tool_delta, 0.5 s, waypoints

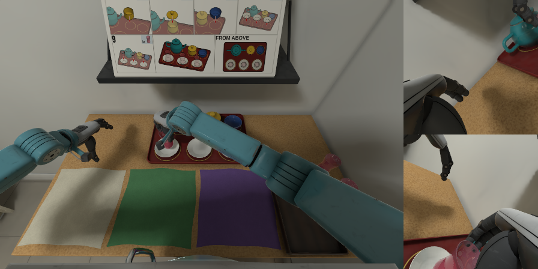R -133 506 398, -9 99 11, -62 -14 77, 42, tips 15 17 124, 21 73 125, 4 74 125. L -357 522 369, 1 99 17, -9 17 -98, 96, tips 16 18 119, 21 -111 121, 4 -112 122. Base. Head 0 52. Camera 614, 0 79 61, 100 0 0

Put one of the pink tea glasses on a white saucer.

R506503514500500498485t501511498i500492500m500496499 L500500500t500500500i500500500m500500500 B500500500
